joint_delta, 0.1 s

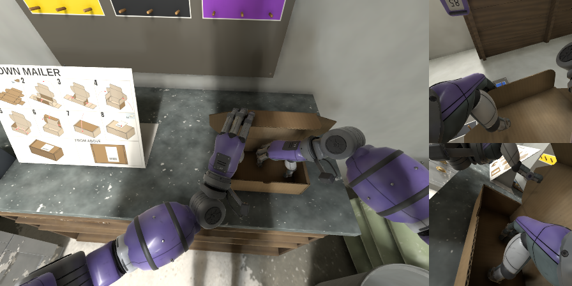R joints 33 46 -27 102 67 -59 -38, 430 -195 17, 1 0 -100, 51 86 1, 66, tips 15 6 124, 21 88 125, 4 88 125, -13 90 122. L joints 36 17 -64 94 -121 -51 134, 458 -91 194, 89 -46 -7, -8 0 -100, 45, tips 15 -19 125, 22 -80 126, 4 -79 126, -13 -78 122. Torso joints 461. Base. Head -2 54. Camera 143 -1 558, 59 -2 -81, -3 -100 0

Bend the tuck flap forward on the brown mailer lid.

R499496497489500502492502t499500500i500501500m500501500r500500500 L503497492477495489512503t500503500i500500499m500501499r500500500 B500500500
